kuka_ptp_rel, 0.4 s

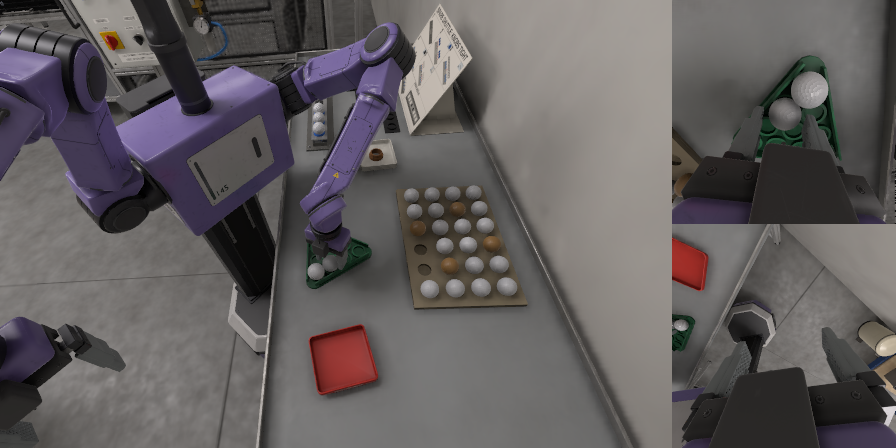R joints 166 -15 -45 96 52 -101 -13, 407 -421 1224, 0 0 -100, 0 -100 0, 94. L joints 122 18 56 116 -51 -69 26, 383 28 929, 0 0 -100, -97 -24 0, 52. Torso joints 753. Base. Camera 704 -244 1623, -44 41 -80, 74 67 -7

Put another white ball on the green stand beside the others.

R: PTP_REL {A1 -0.09, A2 -0.04, A3 0.08, A4 -0.05, A5 0.04, A6 0.02, A7 0.09}
L: PTP_REL {A1 6.66, A2 8.74, A3 -3.72, A4 3.67, A5 3.94, A6 -2.30, A7 7.63}
